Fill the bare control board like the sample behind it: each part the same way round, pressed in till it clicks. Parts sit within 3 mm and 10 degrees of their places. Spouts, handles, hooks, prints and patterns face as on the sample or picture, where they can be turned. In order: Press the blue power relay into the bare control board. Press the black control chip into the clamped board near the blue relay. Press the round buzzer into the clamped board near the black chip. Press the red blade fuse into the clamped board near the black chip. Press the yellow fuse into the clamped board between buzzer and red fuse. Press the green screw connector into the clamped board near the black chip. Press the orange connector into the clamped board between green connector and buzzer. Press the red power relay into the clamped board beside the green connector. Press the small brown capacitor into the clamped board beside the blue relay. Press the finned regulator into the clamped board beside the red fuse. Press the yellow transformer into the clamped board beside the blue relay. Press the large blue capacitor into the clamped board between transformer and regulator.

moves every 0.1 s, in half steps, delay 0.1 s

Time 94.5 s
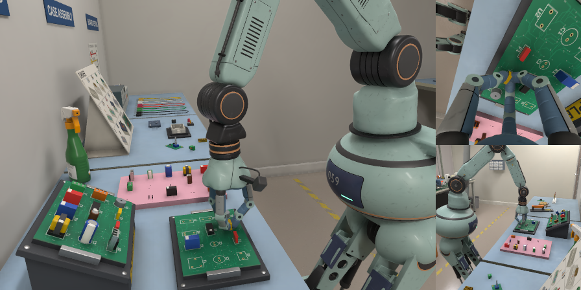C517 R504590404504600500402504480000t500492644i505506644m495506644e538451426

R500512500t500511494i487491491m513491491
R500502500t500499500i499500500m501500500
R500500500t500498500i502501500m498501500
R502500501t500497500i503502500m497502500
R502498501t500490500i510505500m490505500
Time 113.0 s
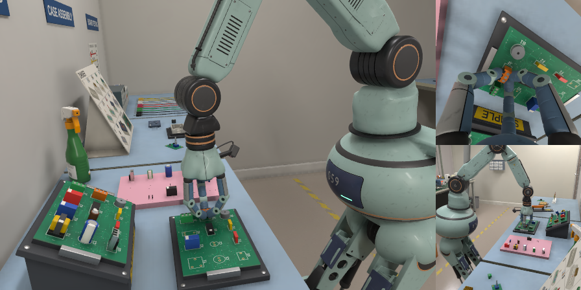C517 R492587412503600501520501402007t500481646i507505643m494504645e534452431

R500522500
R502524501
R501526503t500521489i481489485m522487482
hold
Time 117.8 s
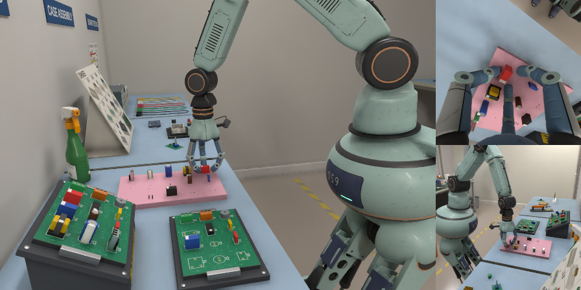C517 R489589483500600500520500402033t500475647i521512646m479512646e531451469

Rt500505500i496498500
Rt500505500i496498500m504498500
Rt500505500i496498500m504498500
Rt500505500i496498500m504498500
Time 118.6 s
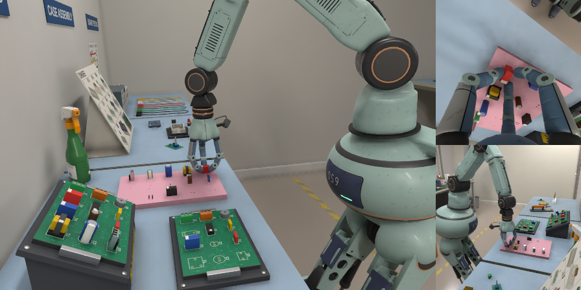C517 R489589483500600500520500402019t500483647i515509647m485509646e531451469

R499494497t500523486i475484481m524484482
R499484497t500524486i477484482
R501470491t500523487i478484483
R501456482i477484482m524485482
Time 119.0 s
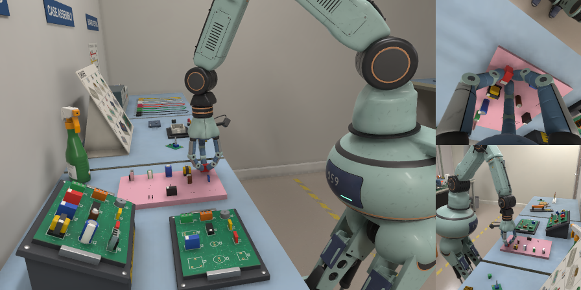C517 R489587483500600500520500402012t500485646i510508645m489508644e532450469

R498448464502500501500
R497444441
R496448419
R495458405
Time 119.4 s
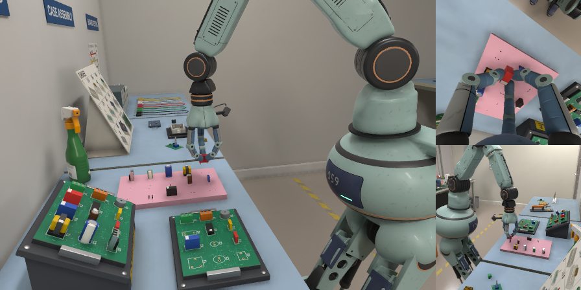C517 R489577475500600501520501402012t500485646i511508645m490509644e538443463

R495470398m522484483
R494480395
R494486395
R495492393
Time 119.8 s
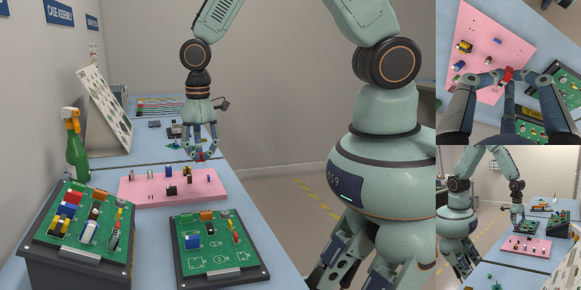C517 R487570454500600502520502402012t500485646i510508645m490508644e543440453

R497500394500500500500
R495506393
R492512394
R494518395
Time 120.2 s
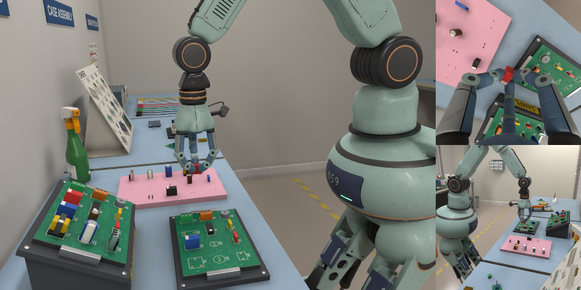C517 R486569430500600502520502402012t500485646i510508645m490508644e542441443

R496524399
R495532405
R496540419500500500500
R497542441
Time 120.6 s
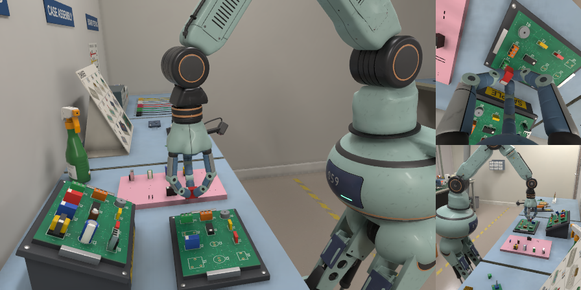C517 R485574408500600502520502402012t500485646i510508645m490508644e539448432

R497540461
R499532481
R500520493i477483482m521483484
R500508500
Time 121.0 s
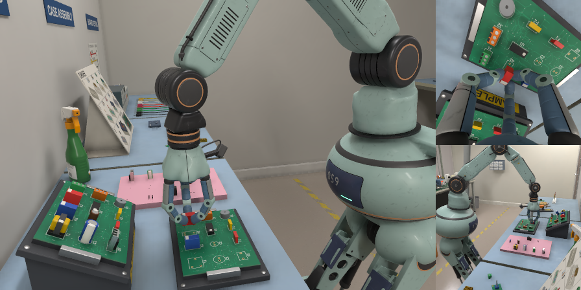C517 R484583399500600503519503402012t500485646i510508645m490508644e535455425

hold
hold
hold
R500502500499500497500
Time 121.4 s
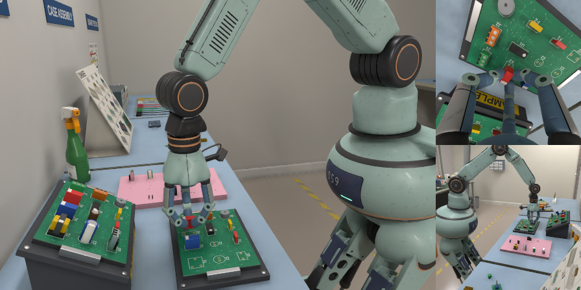C517 R484584399500600502520502402012t500485646i510508645m490508644e534455425

R500504500
R499506502499500497500
R499506502
R500508500
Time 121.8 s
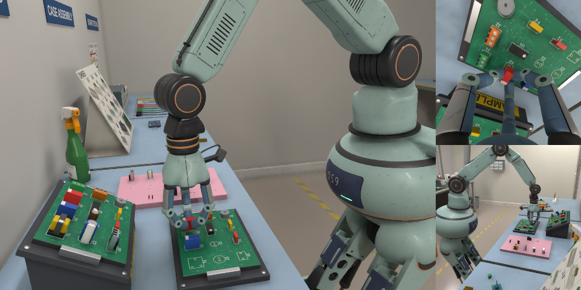C517 R484585399502600502520502402012t500485646i510508645m490508644e534456425

R498510499
R498512499
R500514500
R500518500
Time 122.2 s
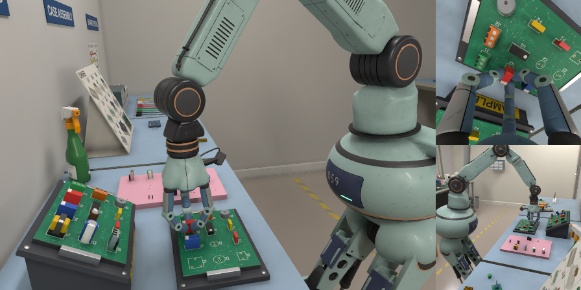C517 R484587399501600502520501402011t500485646i509508644m490508644e533457424

R500522500i479483483
R500524500
R500526500i478485483m522485483
R500522500
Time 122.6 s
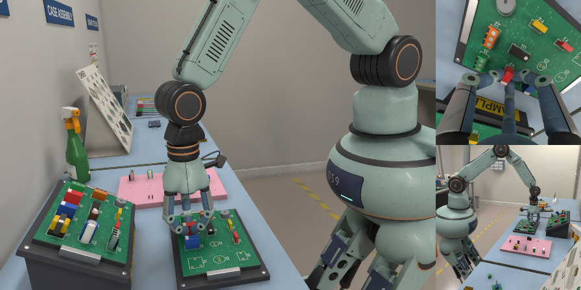C517 R484588399501600502520502402010t500485646i509508644m491508644e532458424

R500522500
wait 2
R501510498t500511495i489491493m511491493
R501502498t500499500i500499500m500499500
R501500498t500498500i502501500m498501500
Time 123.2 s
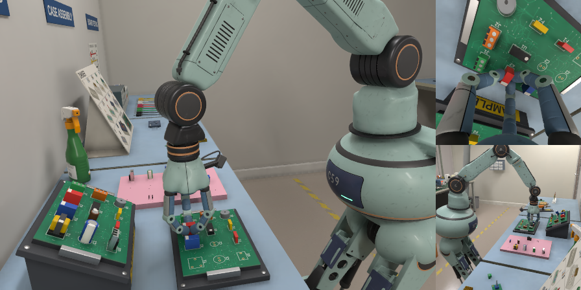C517 R484588399501600502520502402010t500485646i508509644m492509644e532458424

R500500500t500497500i503502500m497502500
R500498500t500498500
R500496500i502501500
R500488500
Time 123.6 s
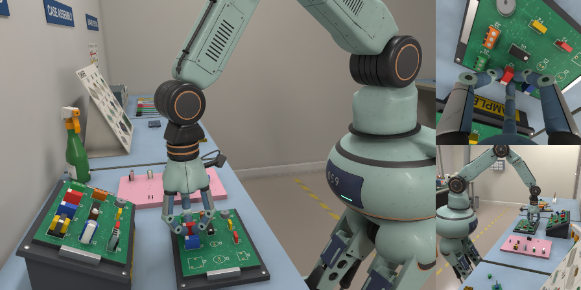C517 R484588399502600502520502402017t500481646i511511644m489511644e532458424

R500478504t500498500i504500501m496500501
R500464516t500497500i506500502m494500502
R497456533i506500502m494500502
R496456558t500498501m496500502
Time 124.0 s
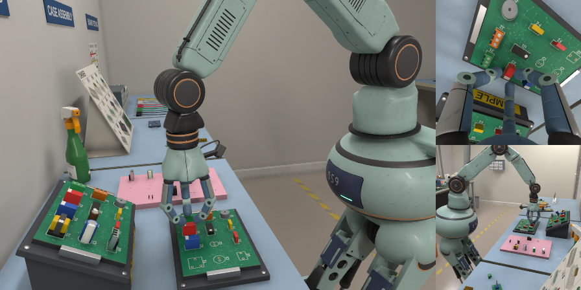C517 R484582401501600502520501402023t500479646i515511645m485511645e534455426

R492462581i503500501m497500501
R490472596500500500500
R491484603
R492494606
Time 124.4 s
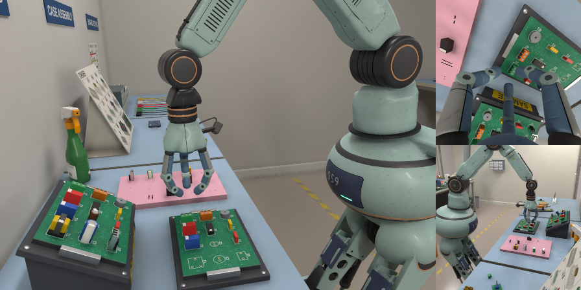C517 R482574419501600501520501402028t500478647i519511646m481511646e537448436

R491502608
R489506607499500502500
R491510603
R490516601
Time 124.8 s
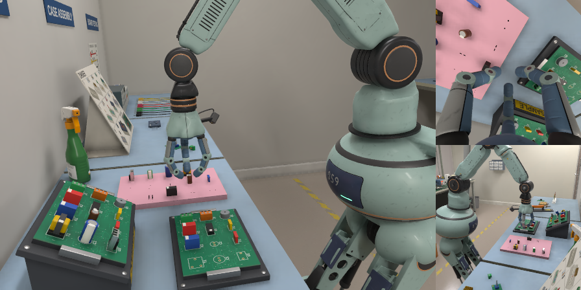C517 R480575443501600500520500402028t500478647i519511646m481511646e536446447

R492522597
R492524581
R493526563
R495522541
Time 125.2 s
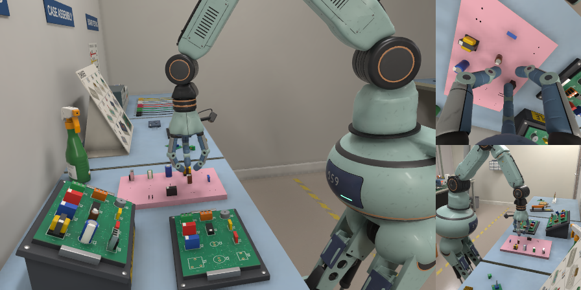C517 R479579462501600500520500402028t500478647i519511646m481511646e533448456

R499520522
R499512509
R501504503
hold
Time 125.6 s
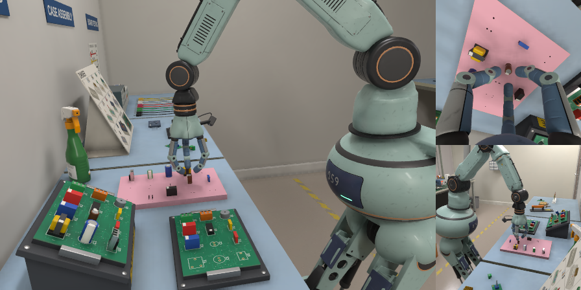C517 R479583466501600500520500402028t500478647i519511646m481511646e531451459

hold
R501512498
R501524498
R500528500
R500524500499500502500
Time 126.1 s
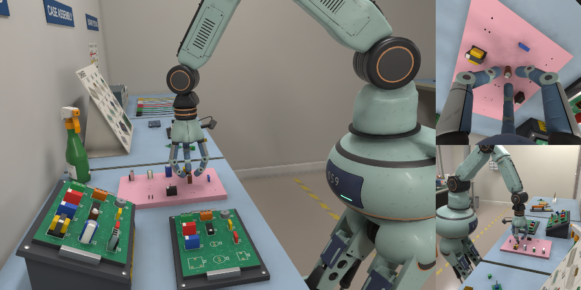C517 R479586466501600501520500402028t500478647i519511646m481511646e529452459

R500514500
R500504500
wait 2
Rt500506500i496498500m504498500
hold
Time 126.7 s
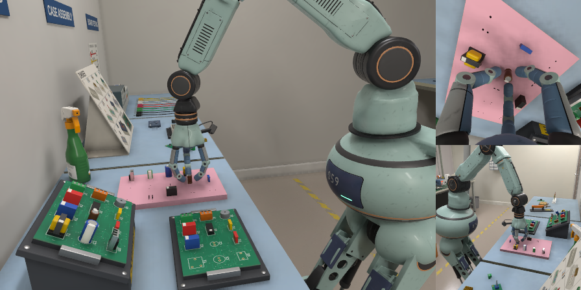C517 R479588466500600500520500402028t500478647i519511646m481511646e528454460

Rt500506500i496498500m504498500
Rt500506500i496498500m504498500
Rt500506500i496498500m504498500
Rt500506500i496497500m504497500
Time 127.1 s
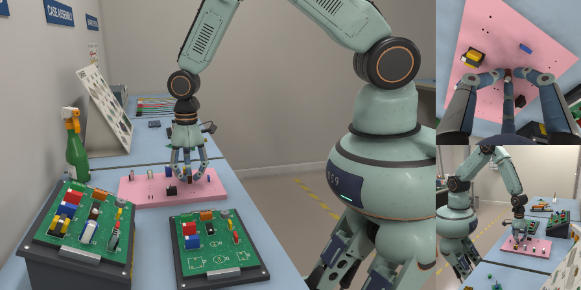C517 R479588466500600500520500402017t500485647i515509647m485509646e528454460

Ri496497500m504497500
Rt500507496i493496496m507496496
Rt500520488i477487484m523487484
Rt500530478i465480468m535480468
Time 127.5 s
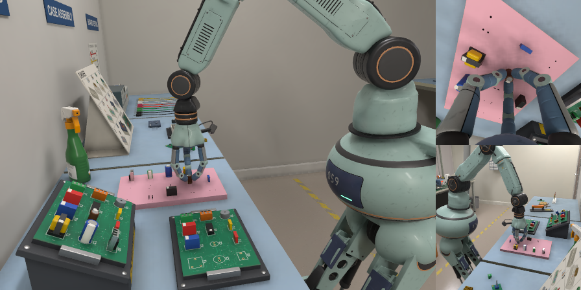C517 R479588466500600500520500402011t500489647i512507647m488507647e528454460

R500496500t500532475i462478462m537478462
R501486498i463478463m537478463
R502472492500504500500t500531477
R504458486500512500500t500530477
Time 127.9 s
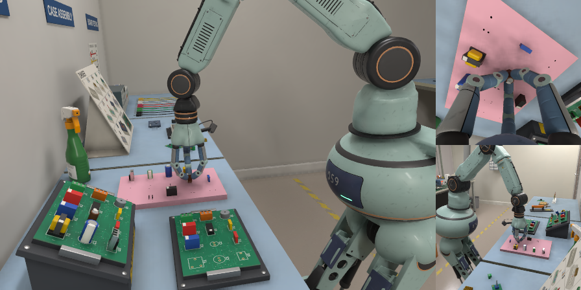C517 R479587466500600500520500402007t500491645i511506646m489507646e528453459

R508448470500524500500
R513444450500532500500
R518446429500540500500
R521456415501550498500
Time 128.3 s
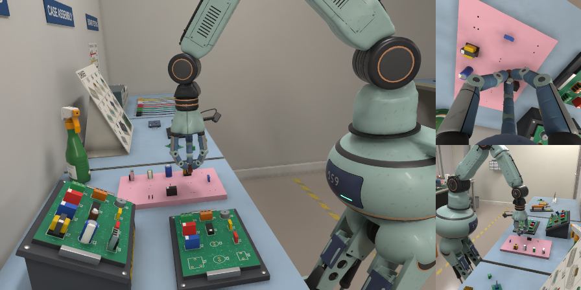C517 R480577460500600500504500400007t500491645i511506646m489507646e535446456

R523470409499554497500
R523478405498556499500
R523486405497556501500
R524492403498556499500
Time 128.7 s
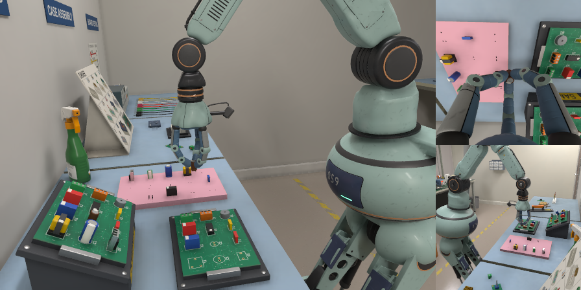C517 R485569440500600501465501406007t500491645i511506646m489507646e542441447

R524498403498556499500
R524504403498556499500t500530478i462480464
R524512403500556500500
R524518403500558500500
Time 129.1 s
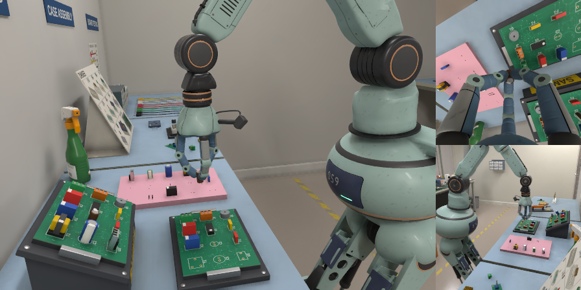C517 R490568419500600501430501428007t500491645i511506646m489507646e545441438

R522524406498554499500
R521532413497550501500
R518540425497542501500
R513542445498534499500
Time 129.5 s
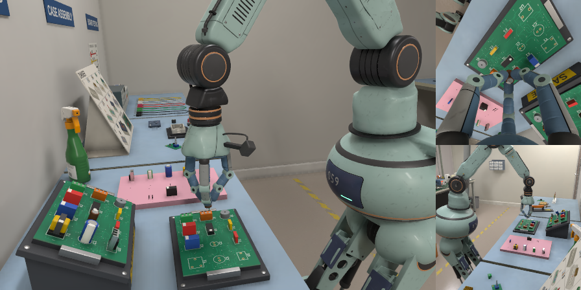C517 R495574398500600501408500462007t500491645i511507646m489507646e544445428

R507538467498524499500
R504530486499512502500
R500520496499506502500
hold
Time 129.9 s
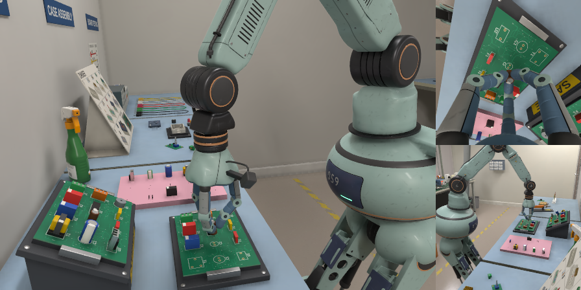C517 R497582390500600501402500479007t500491645i511507646m489507646e541451421

R500502500
hold
hold
R503500502499500506500t500529478i462479463m537479463
R505500503496498514500
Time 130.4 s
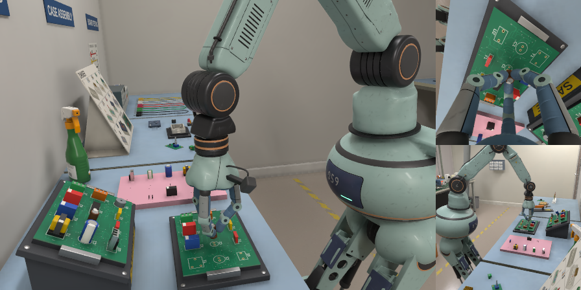C517 R497583390500600501402500480007t500491645i511507646m489507646e540451421

R506502501496498514500
R504504500497500510500
R502508501
R500510500499500502500
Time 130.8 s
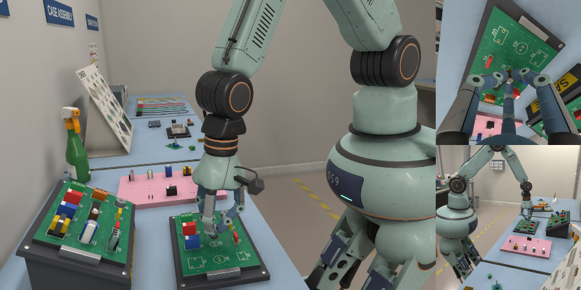C517 R498583390491600498402491480007t500491645i511507646m489507646e543449421

R500512500
R500510500
R500512500
R500514500
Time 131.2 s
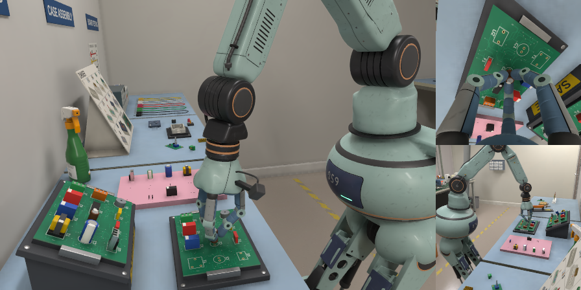C517 R498586390490599498403490480007t500491645i511507646m489507645e542450421

R500516500
R500520500
R500520500
R500524500t500530477i463478464m536478464
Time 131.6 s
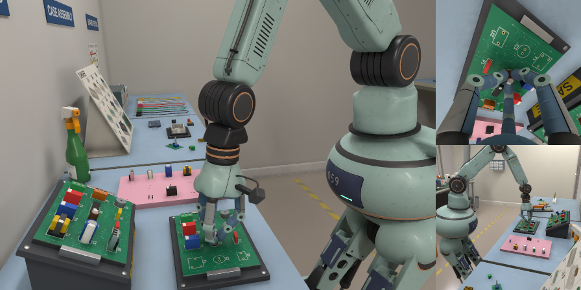C517 R498587390490599497403490480007t500492645i511507645m489507645e541451420

R500524500
hold
hold
R499512502t500516491i479487486m522487486
R499502502t500500501i499500500m501500500
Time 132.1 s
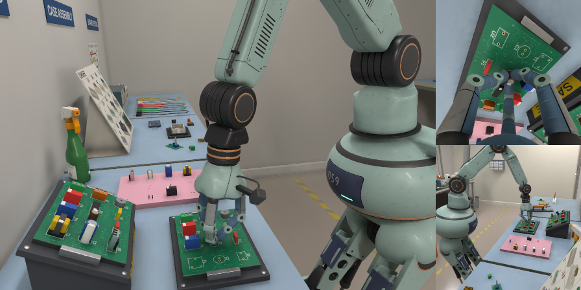C517 R498588390490599497403489480007t500493644i511507645m489508645e541452420

R499500502t500498500i501501500m499501500
R500500500t500497499i503501500m497502500
R500500500t500497499
R500496500i501501499
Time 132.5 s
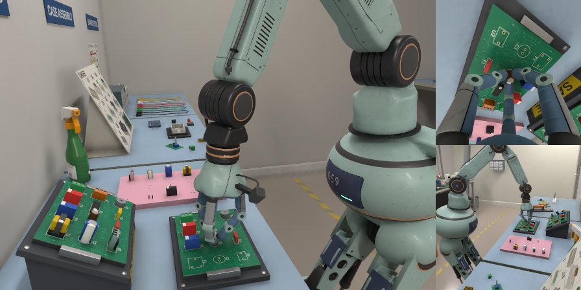C517 R498587390490599498403490480013t500489645i513508646m487509646e541451420

R499488502
R497478505t500497500i501500500m500499500
R488468516t500496501i501500501
R476462530t500496501i501500501m499500501
